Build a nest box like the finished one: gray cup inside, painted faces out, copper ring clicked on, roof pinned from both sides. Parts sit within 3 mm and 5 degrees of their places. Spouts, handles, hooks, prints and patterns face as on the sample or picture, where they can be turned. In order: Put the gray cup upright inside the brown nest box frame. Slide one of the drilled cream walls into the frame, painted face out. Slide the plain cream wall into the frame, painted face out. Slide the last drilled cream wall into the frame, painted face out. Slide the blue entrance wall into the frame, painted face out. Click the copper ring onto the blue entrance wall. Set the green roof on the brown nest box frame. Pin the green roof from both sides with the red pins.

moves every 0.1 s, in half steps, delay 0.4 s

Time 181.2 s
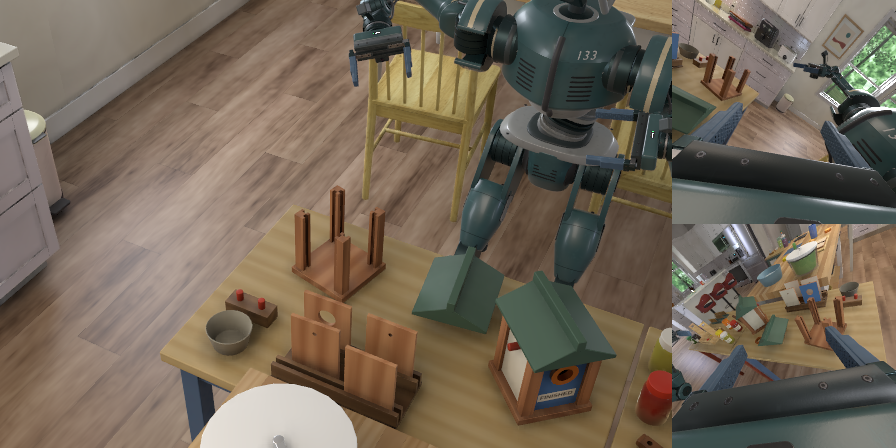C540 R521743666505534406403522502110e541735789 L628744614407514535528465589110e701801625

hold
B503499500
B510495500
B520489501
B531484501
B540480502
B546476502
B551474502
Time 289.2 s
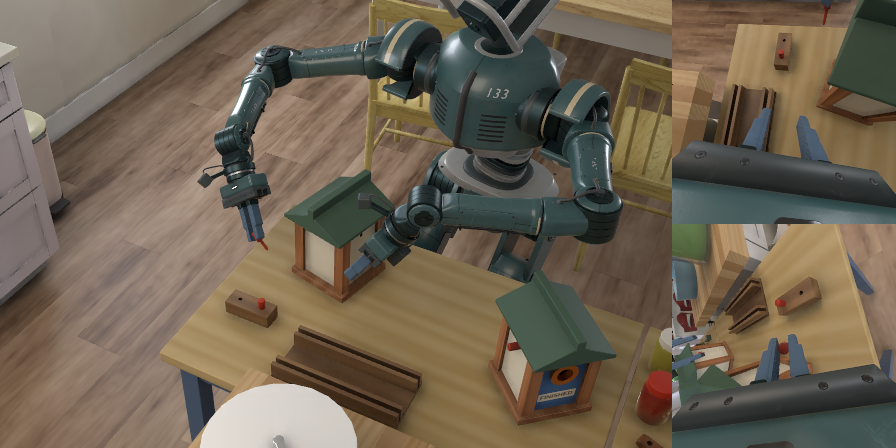C540 R456798591528567431435566539013e459755702 L504784551444583510548522585038e610738543

R528494538489514468500 L406536520515484508500
R528496538490512467500 L411542519515484508500
R528496538490512467500 L417542518512484509500
R530498536490514467500 L441538514511488507500
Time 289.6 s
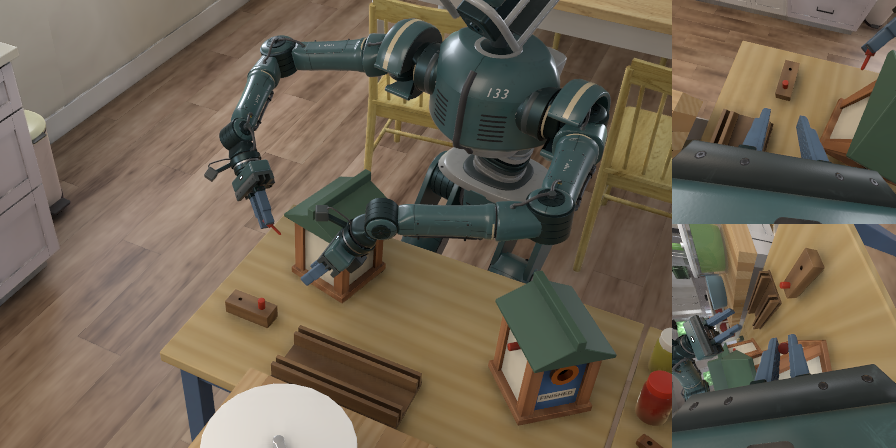C540 R462796600535553423459583539013e462754714 L482791555438578513536513593038e591743548

R533498535490514467500 L465532508507492504500
R534496529490512467500 L485518500
R533498525489512468500
R528500513492510475500
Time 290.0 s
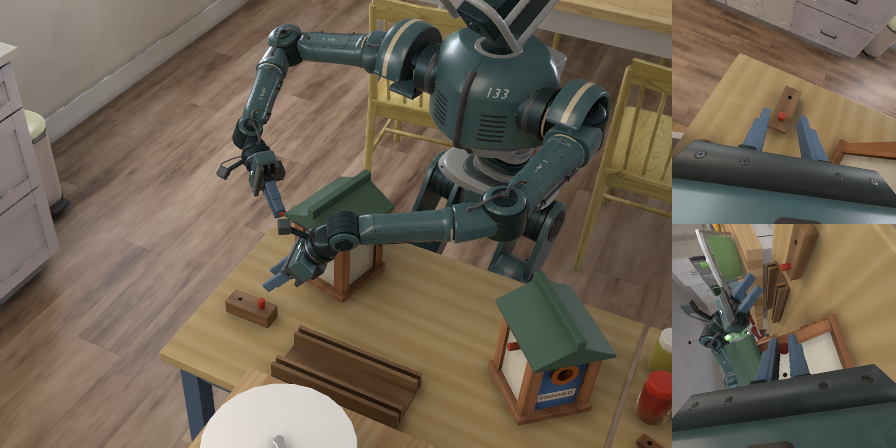C540 R468795609538538415485593535013e467753725 L463800560433573513524504597038e574752561

R522500503494508482500
L498500500
hold
hold
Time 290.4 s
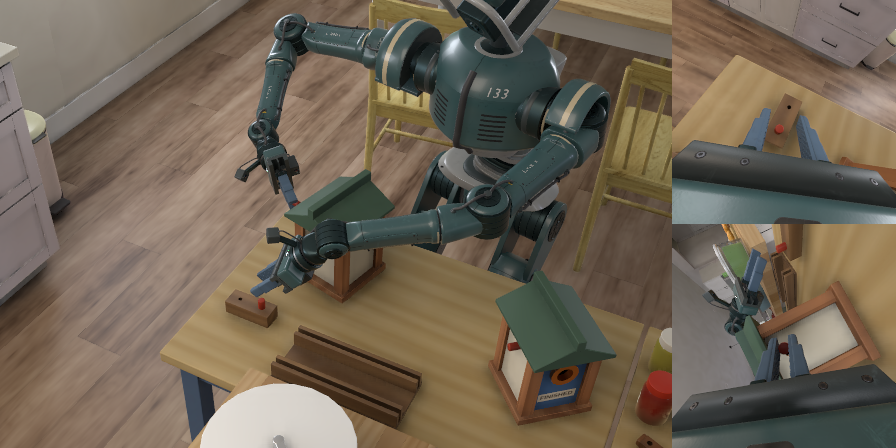C540 R475795616536522409512595527013e470749732 L458804561431571513520501598038e570755565

hold
L500518500501498502500
L502536500
R500500500 L502552499
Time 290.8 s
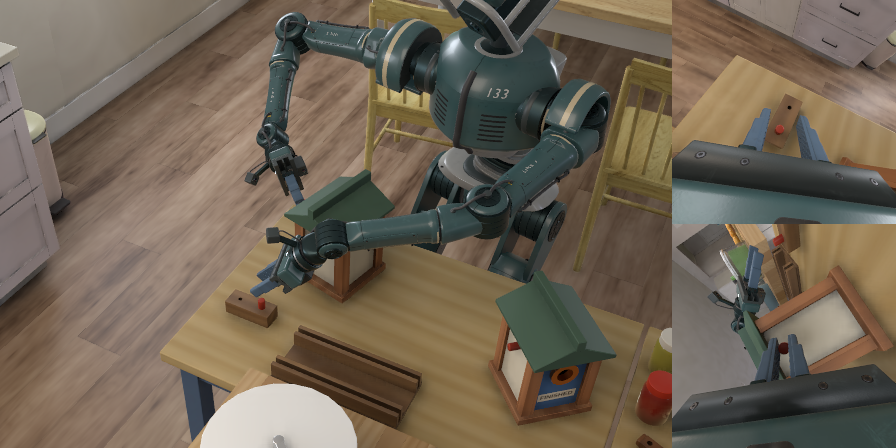C540 R478795616534516407520595524013e470749733 L458804561431571513520502598038e570755566

L500556500
L498544501
L500530500
hold
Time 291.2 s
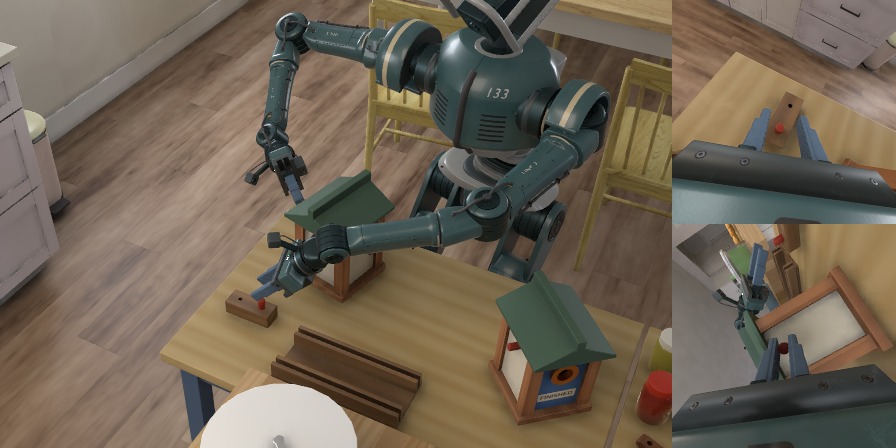C540 R478795616534517407520595524013e470749733 L458808561430571513520501598038e570757566

L500504500
hold
L500500500500500500462
hold
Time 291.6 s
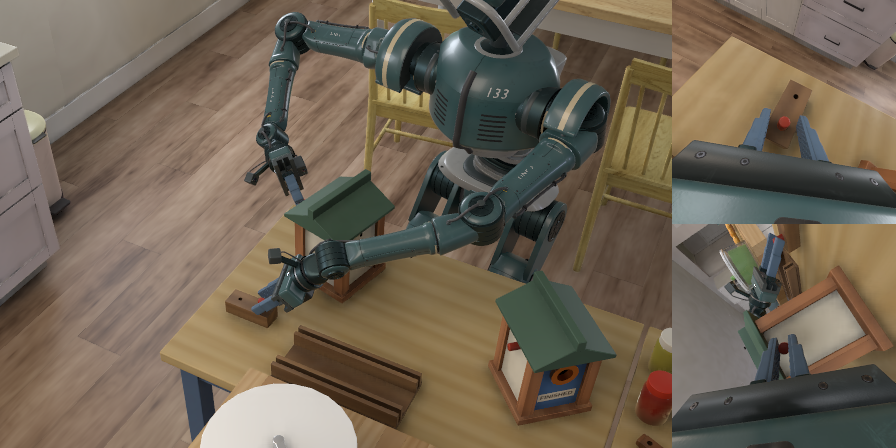C540 R478795616534516407520595524013e470749733 L458818562430571513520501598038e568763570

hold
hold
hold
hold
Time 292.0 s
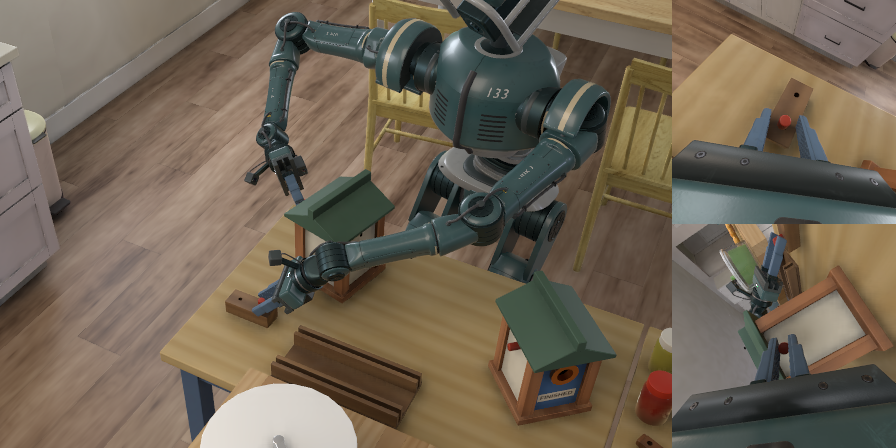C540 R478795616534517407520595524013e470749733 L458819562430571513520501598032e568763570

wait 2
L500478500
L500456500502498499500
L502442500508494500500
L502440500515490500500
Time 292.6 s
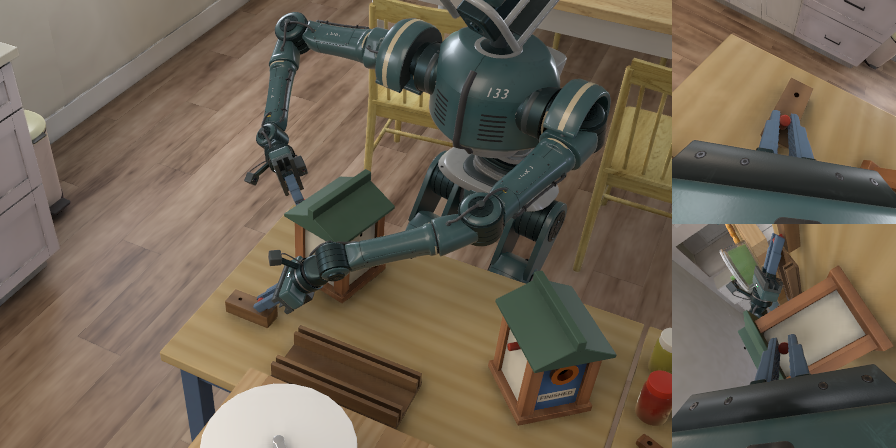C540 R478795616534517407520595524013e470749733 L458819562430571513520501598013e568763570

L504438501521486499500
L508436502527480500500
L512438501531478501500
L516440500531478501500
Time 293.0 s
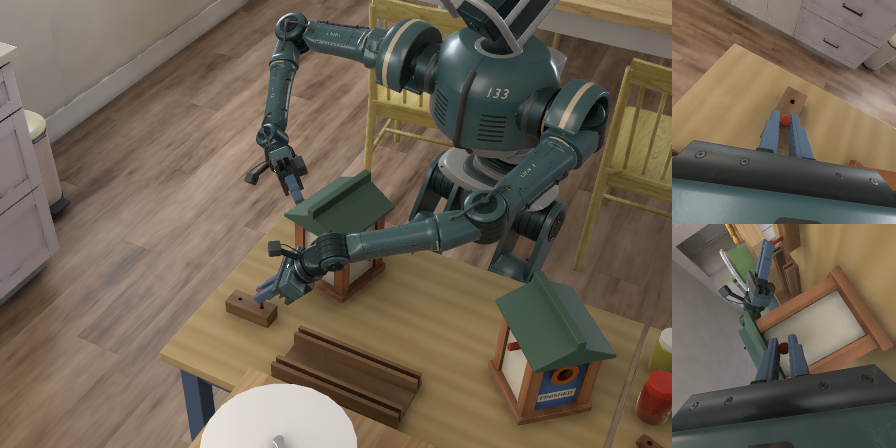C540 R478795616534516407520595524013e470749733 L458811562430570514517498598013e570759566

L523442500531478501500
L529444499531478500500
L535448499531478500500
L539452500529478501500
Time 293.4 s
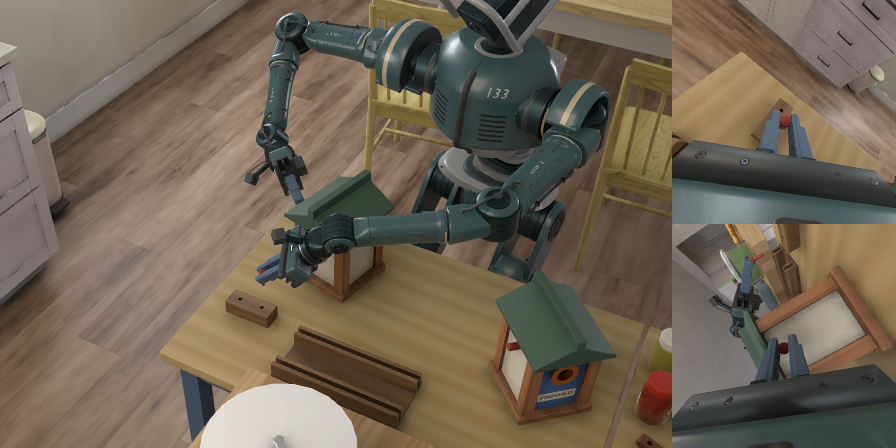C540 R478795616534516407520595524013e470749733 L460795562427566517501476597013e576751559

L545458501529478501500
L549464502531478500500
L551470502531478500500
L553476501531478501500
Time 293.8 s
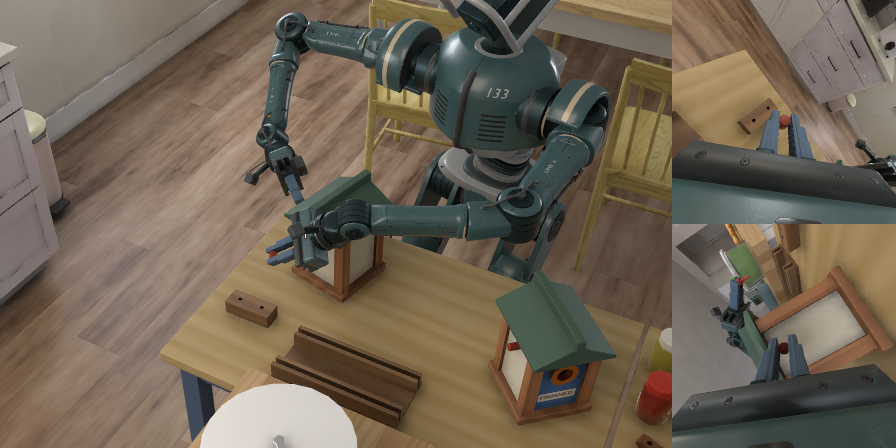C540 R478795616534516407520595524013e470749733 L466784561424562519487457589013e583747553

L557484502531478501500
L561488505531478500500
L560494507531478500500
L558500508529478499500
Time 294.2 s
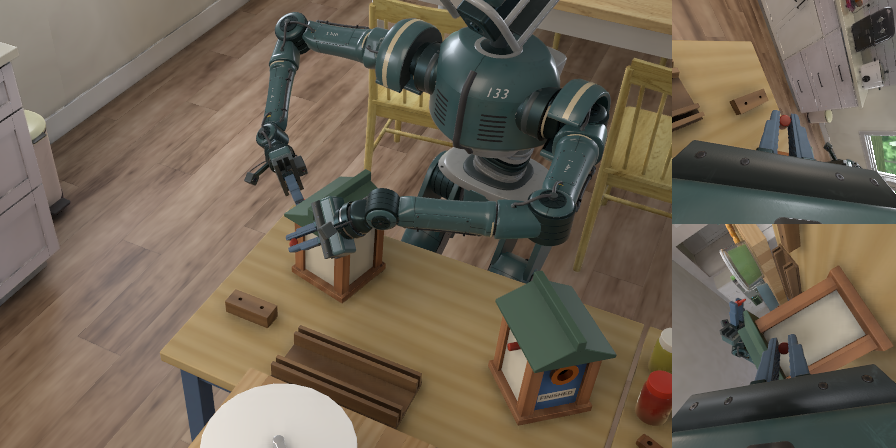C540 R478795616534516407520595524013e470749733 L477775562420558518473439574013e596742547

L557506510529478499500
L557510510531478501500
L557516512531478501500
L554522516531478500500
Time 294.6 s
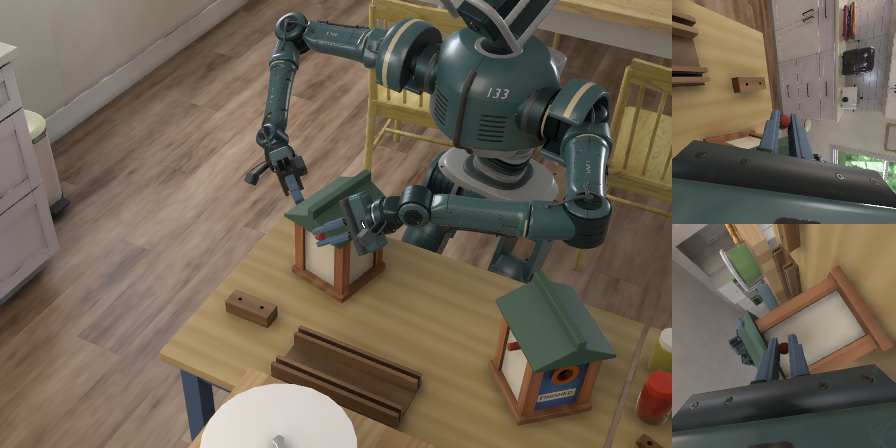C540 R478795616534516407520595524013e470749733 L490772562417553517462423552013e610740542

L549526516531478500500
L547528518531478501500
L544532521531478501500
L539536524531478500500
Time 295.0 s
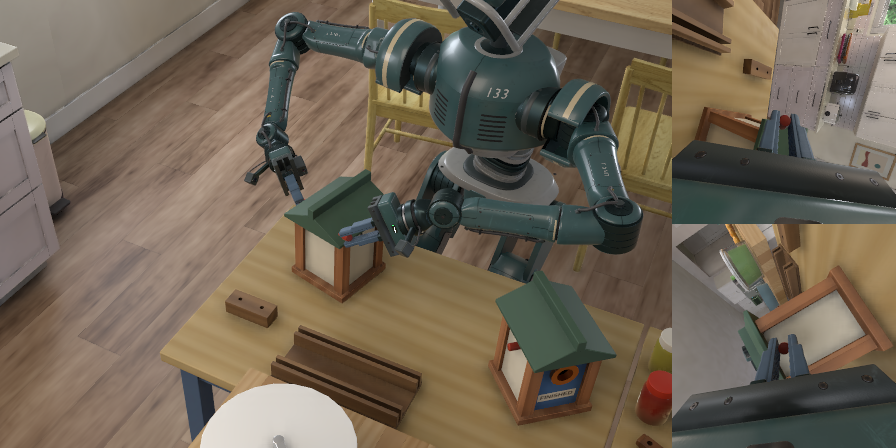C540 R478795616534516407520595524013e470749733 L503774565414548514456414526013e624742541

L534540527531476500500
L527542532531476501500
L516542533529478501500e515584532
L508540535527480500500e504594542
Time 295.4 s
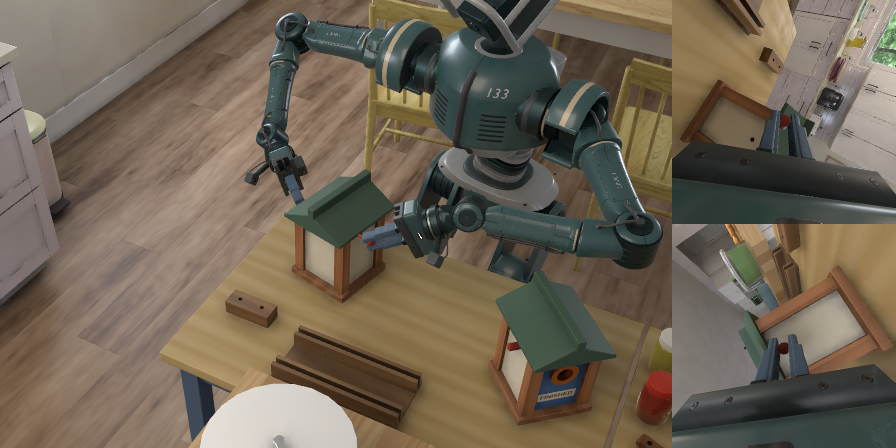C540 R478795616534517407520595524013e470749733 L514781569411545510455411498013e635753543

L499530531522484501500e496582540
L492518523514488501500e488562532
L493508513506494500500e489534518
hold
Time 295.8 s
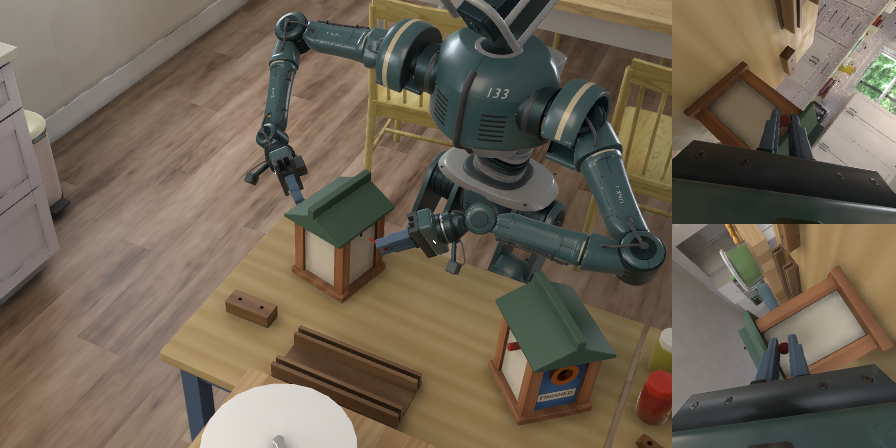C540 R478794616534517407520595524013e470749733 L520790576410543504458415470013e640769548

hold
hold
R502500499 L498500501
R505500497 L495500505e495510505
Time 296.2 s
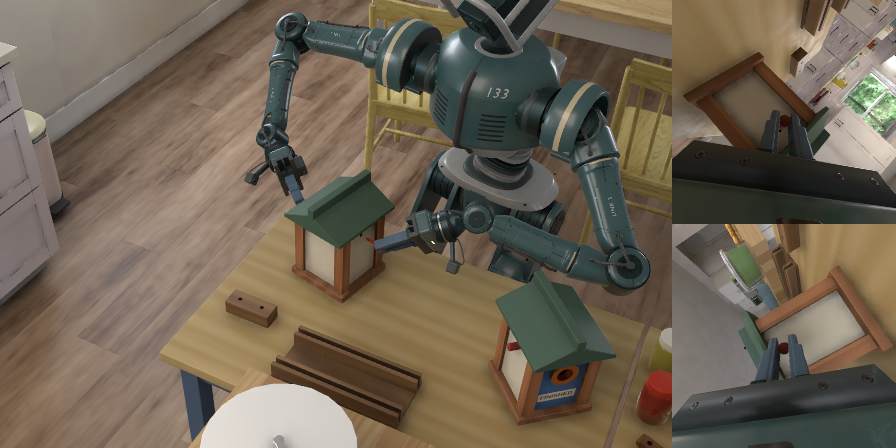C540 R478795616534517407520595524013e470749733 L519794581409542501462419456013e639783555

R507500496 L492500506502502500500e493516511
R508500494 L492500506e493516511
R506500493 L495502505e491516510
R505500495499498498500 L493500504e492516508
R507498496 L492500506e489516510
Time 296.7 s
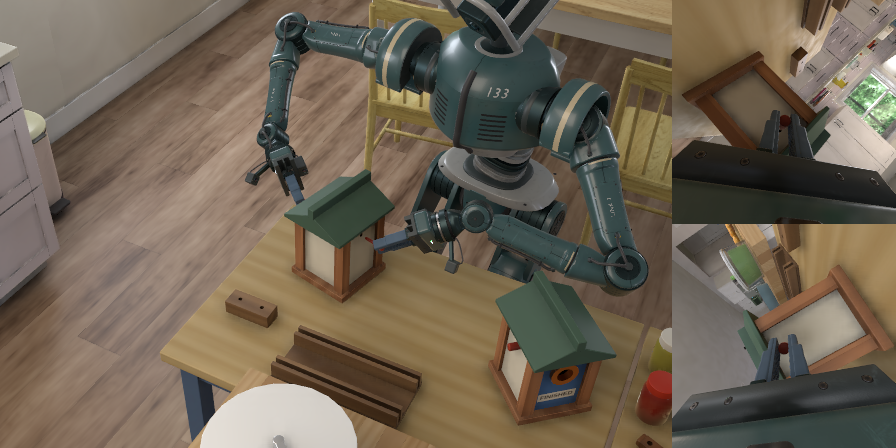C540 R479795616534517407520595524013e470750732 L519795581410543501461419456013e638784556

R505500495500500500500 L494500507e491516512
R505500495 L497500503e494512509
L498500501e497506503
hold
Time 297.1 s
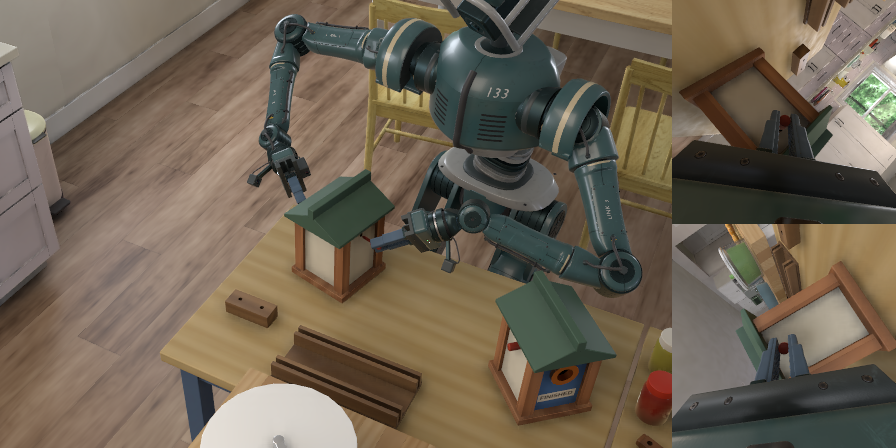C540 R480795615535516408521595524013e470751732 L517795583409542502461419456013e636787558

hold
R500500500
R503500497 L497500503
R506500493 L492500506e491514512
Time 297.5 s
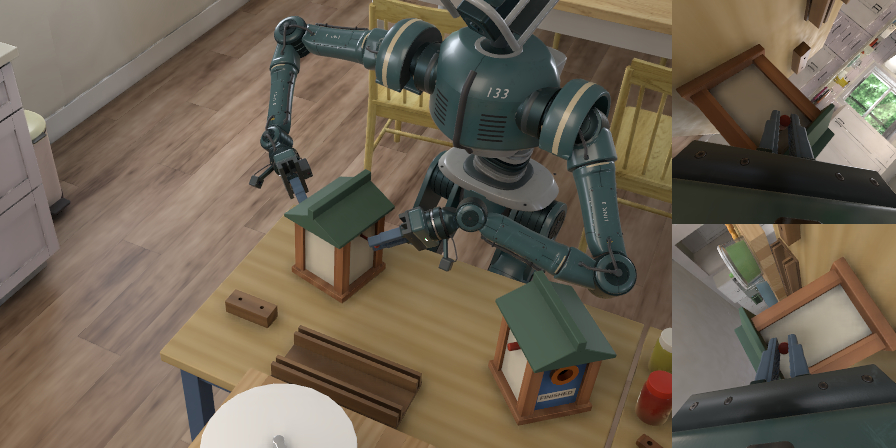C540 R481795614535516408521595524013e470751731 L516795584409542502461419456013e635790560

R508500494 L492500508e487520517
R511500490 L489500512e486520515
R513500491 L489500512e485514511
R513500491 L489500512
R513500491 L489500512
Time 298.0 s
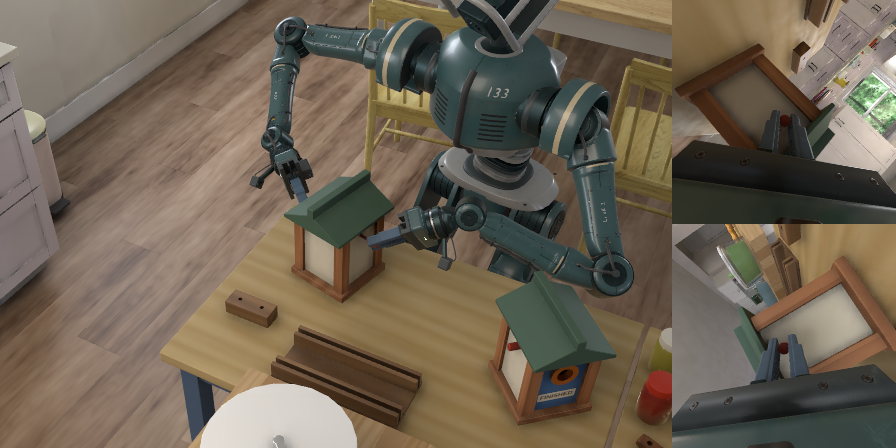C540 R482795613534516408520595524013e470752731 L515794584409543502461419456013e634792562

R513500491 L489500512500502500500
R513500491 L489500512
R513500491 L489500510
R513500491 L489500512
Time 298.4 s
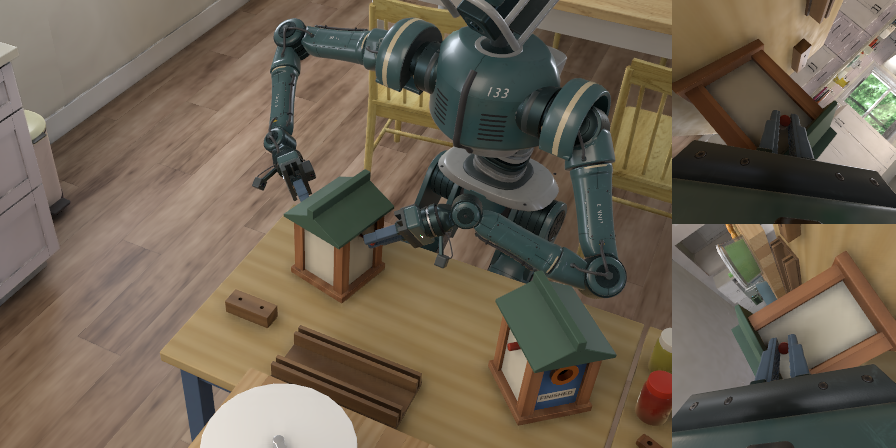C540 R483795612534516407521595524013e470753730 L514794585410543501461419456013e632794563

R513500491 L489500512
R513500491 L489502512
R513500491 L489502512
R516500487 L486502515
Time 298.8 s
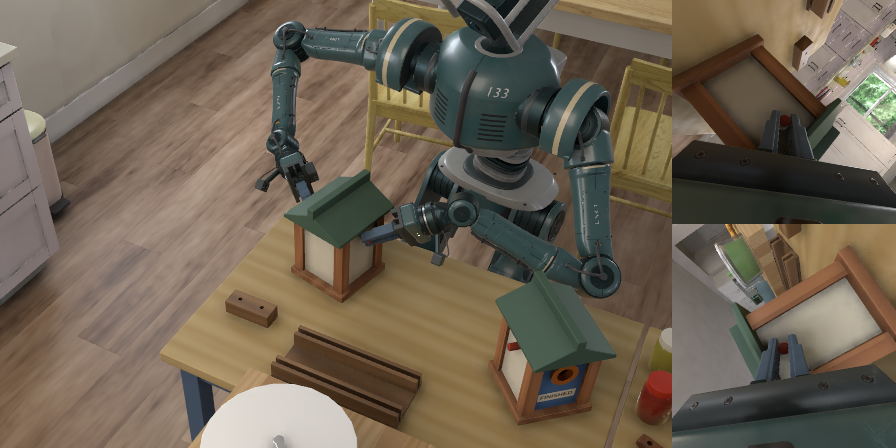C540 R485795610534516407521595524013e469754730 L512794587410543502461419456013e630795564

R520500484 L483502518
R525500484 L480502522
R528500480 L477502525
R532500477 L474502529
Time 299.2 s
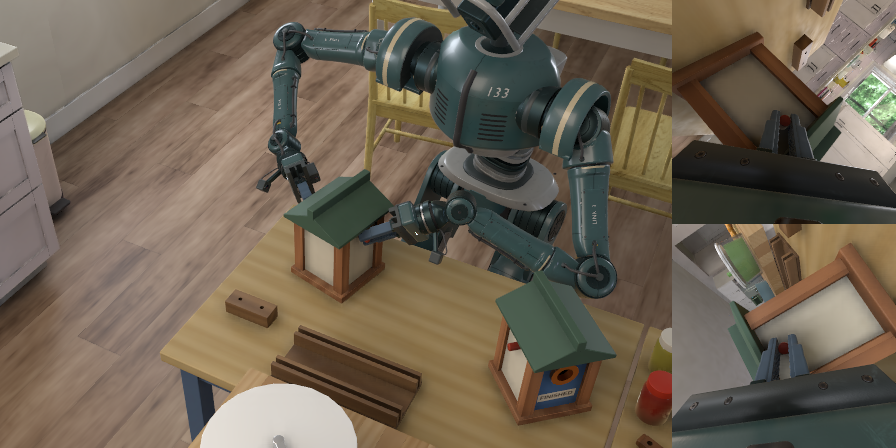C540 R485795610534516407520595524013e469755729 L511794587410543500461419456013e628796565

R498502500500500500500 L498500500500500500500
L501500502502504500500
hold
hold
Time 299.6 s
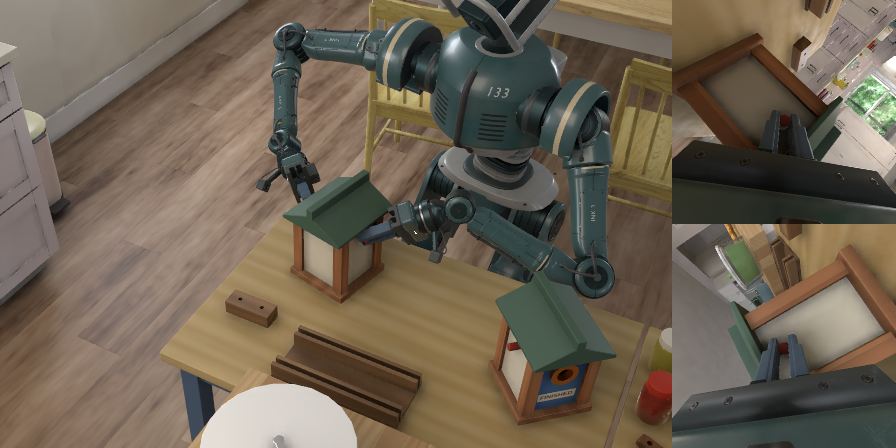C540 R485795609532517407520595524014e469755729 L511794587410543499461419456013e627796565

hold
hold
R502500499500500500511 L499502504502502500511
L501500504
L501500502501502502500
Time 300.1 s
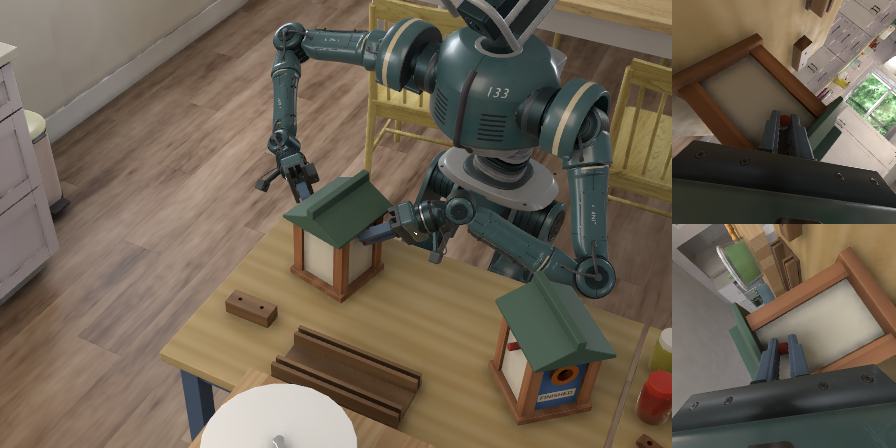C540 R485795609533517407520595524013e469755729 L511794587410543500461419456013e627796565

hold
hold
hold
R484500515 L513500491
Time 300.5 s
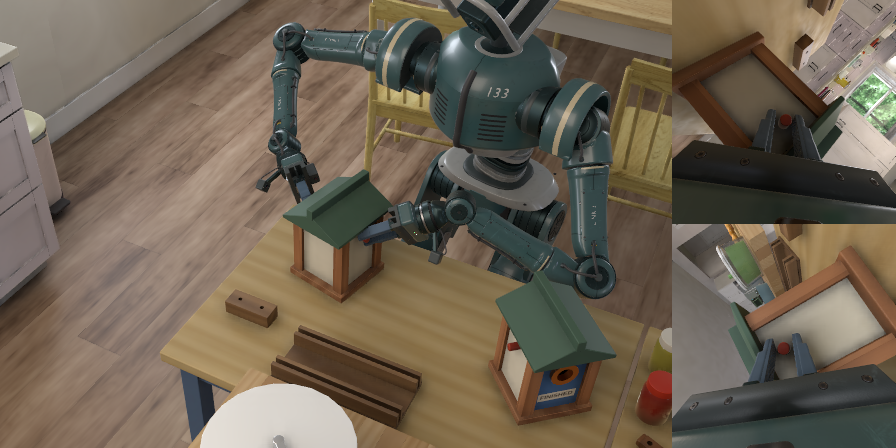C540 R485795609533517407520595524024e469755729 L511794588410543501461419456024e628796565

R468498529500500500540 L528500478500500500540
R470488546500500500540 L544496474500500500540e554472481
R483474560500500500540 L553490476500500500540
R508458568 L564482491500500500535
R526450570 L568474507
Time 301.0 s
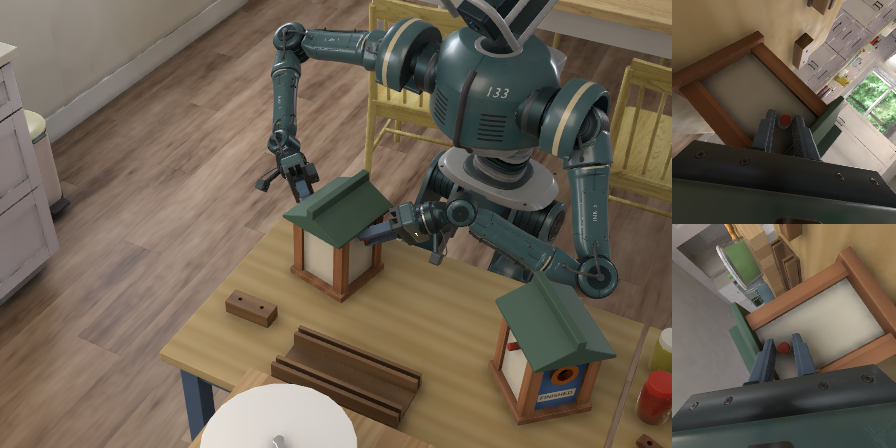C540 R482795611533517407520595524025e470752731 L513794586409542502461419456024e632795564

R527458556 L557476512
R519472538 L537484509
R508486518 L516492504
hold
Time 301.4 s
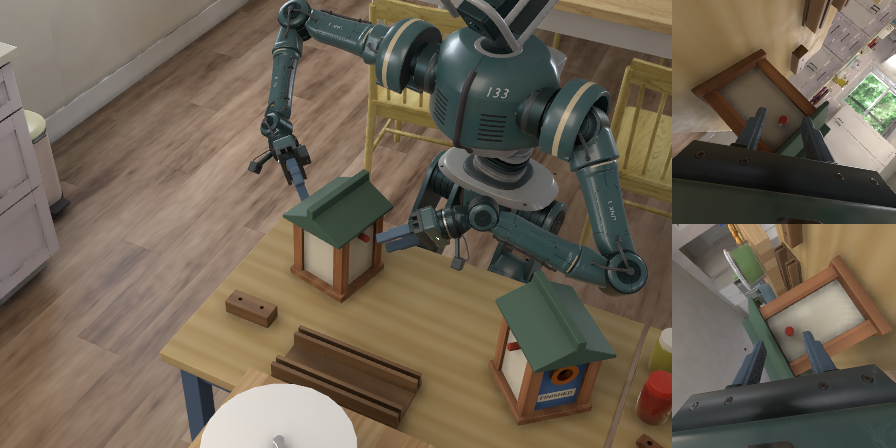C540 R480789623533517407520595524057e473739737 L524792582409542502461419456053e643790562

R500500500
hold
hold
hold
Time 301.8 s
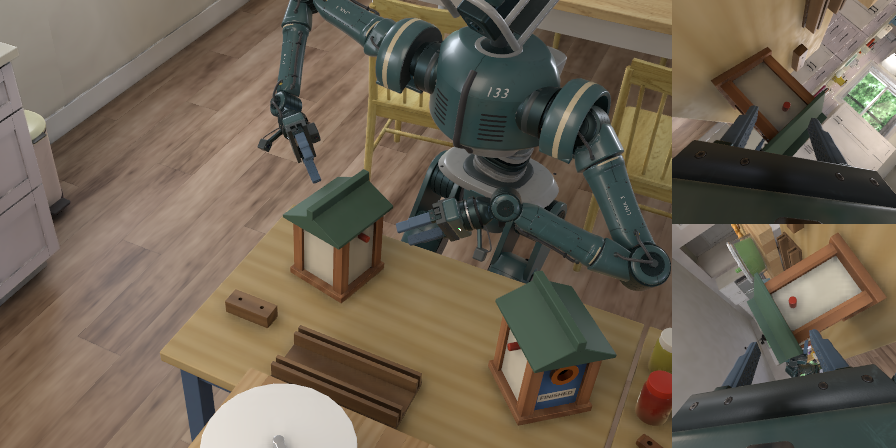C540 R484782632532517407520595524070e478726741 L533788584409542502462419456070e651786562

R502500499
R502502499
hold
hold
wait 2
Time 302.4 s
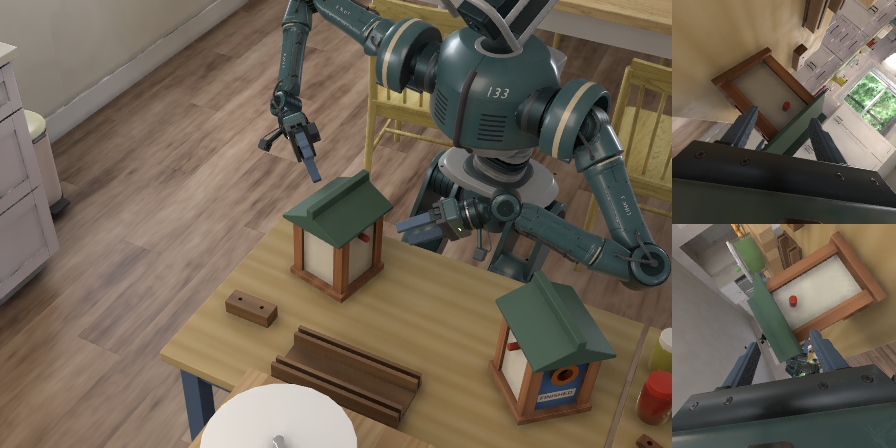C540 R485782632533517407520595524070e478726741 L533788584409542502461419456070e651786562

hold
hold
hold
hold
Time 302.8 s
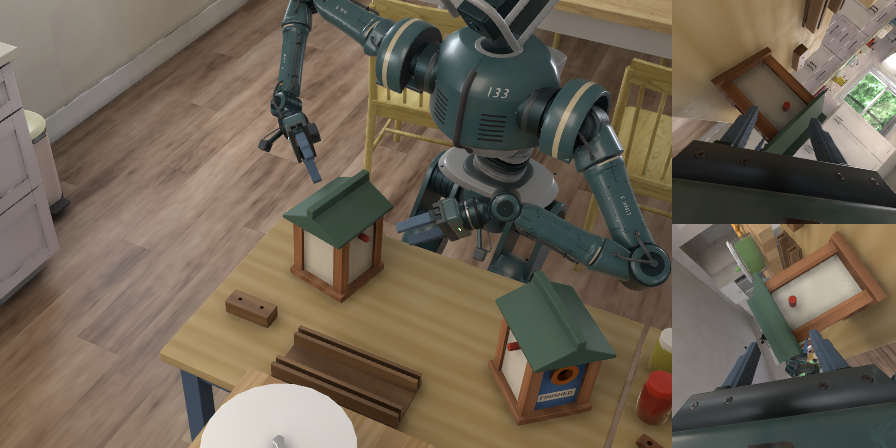C540 R485782632533517407520595524070e478726741 L533788584409542502461419456070e651786562

hold
hold
hold
hold
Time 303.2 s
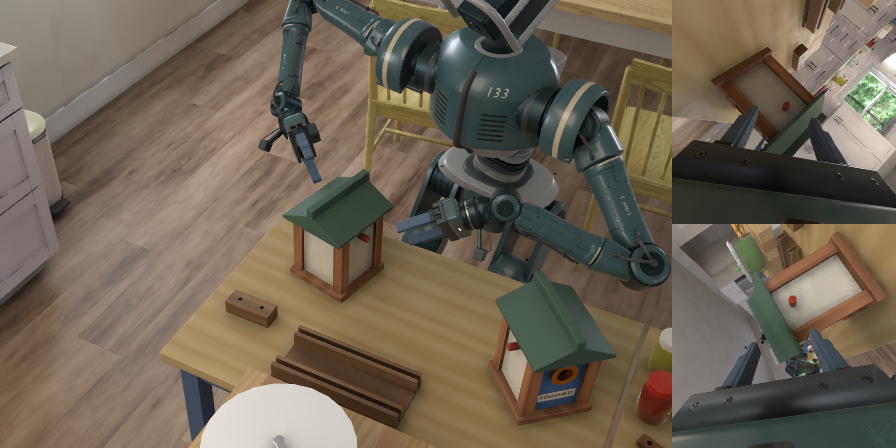C540 R485782632533517407520595524070e478726741 L533788584409542502461419456070e651786562

done
